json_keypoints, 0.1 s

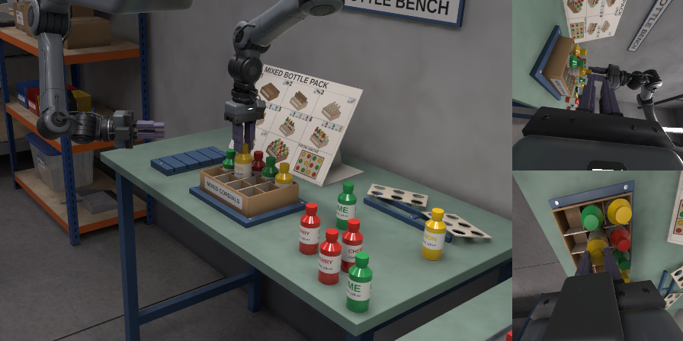R 346 51 150, 0 0 -100, 100 0 0, 25. L 200 236 170, 82 -57 0, 0 0 100, 14. Base. Camera -601 -1205 704, 58 73 -37, 79 -61 3
{"right": {"points": [346.3, 51.3, 270.1, 323.6, 51.1, 150.2, 368.4, 51.0, 150.1]}, "left": {"points": [102.0, 304.7, 170.1, 200.3, 235.7, 186.5, 200.1, 235.7, 152.8]}, "base": [0.0, 0.0, 0.000]}

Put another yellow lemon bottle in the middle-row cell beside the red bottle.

{"right": {"points": [346.2, 51.7, 250.3, 328.5, 51.4, 130.3, 363.5, 51.4, 130.3]}, "left": {"points": [102.3, 304.7, 170.0, 200.6, 235.7, 186.5, 200.5, 235.7, 152.8]}, "base": [0.0, 0.1, 0.000]}
